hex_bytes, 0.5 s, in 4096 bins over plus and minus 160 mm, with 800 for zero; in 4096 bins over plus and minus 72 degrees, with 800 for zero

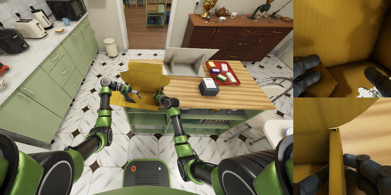R 109 711 538, 11 65 75, 99 0 -15, 3, tips 0 -12 144, 12 8 146, -12 8 146. L -82 679 468, 61 78 -15, 79 -61 2, 58, tips 0 38 145, 12 -37 146, -12 -36 146. Base. Head 0 54. Camera 745, 0 81 58, 100 0 0

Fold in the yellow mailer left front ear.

800800800800800800FFF80080080080080080080080080067D79849274D92F766899800800800800800800800800800800800800800800
